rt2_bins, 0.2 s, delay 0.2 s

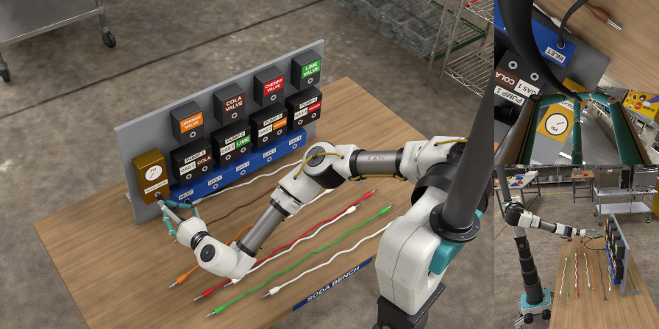R 718 103 159, 95 -21 -24, 22 98 0, 2, tips 0 -8 199, 5 3 199, -7 5 199. Base. Camera -214 737 1492, 47 -50 -73, -73 -68 -1

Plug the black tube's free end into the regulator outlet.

0 134 127 128 128 128 128 203 128 128 128 128 128 128 128 128 128 128 128 128
